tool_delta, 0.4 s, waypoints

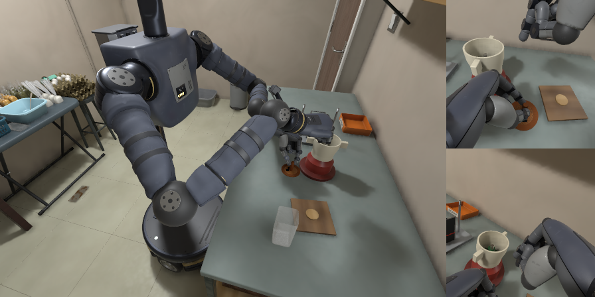R 286 394 528, 35 87 34, 93 -36 -3, 0, tips 21 44 80, 18 47 124, 6 44 74, -10 40 66, -22 39 60. L 232 506 534, 5 74 -67, -100 0 -8, 0, tips 15 -36 124, 16 -57 125, 6 -44 66, -10 -41 58, -21 -41 52. Base. Camera 1428, -1 64 77, 100 2 0

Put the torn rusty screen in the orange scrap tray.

R500500500t500500500i500501500m500500500r500500501l500500501 L495502408507500492501t502482494i503517494m500500498r500499498l500499498 B500500500
